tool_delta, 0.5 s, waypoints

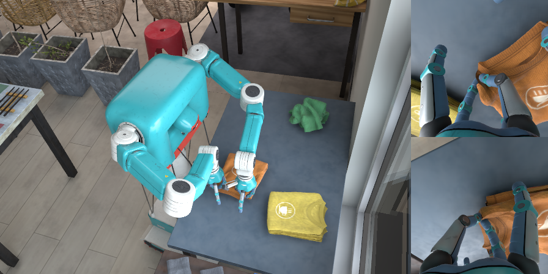R -110 1335 918, 5 100 -2, 99 -4 11, 0, tips 0 -1 123, 76 0 122, 0 12 122, -75 0 122. L 10 1334 869, -2 100 -4, -93 0 36, 0, tips 0 8 122, 75 0 122, 0 -3 124, -85 0 117. Base. Camera 1369, -9 74 67, 99 12 0

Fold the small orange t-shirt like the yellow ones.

R500501496t500529473i500500500m500460463r500500500 L500500496500500500501t500470475i500500500m500540456r500500500 B500500500
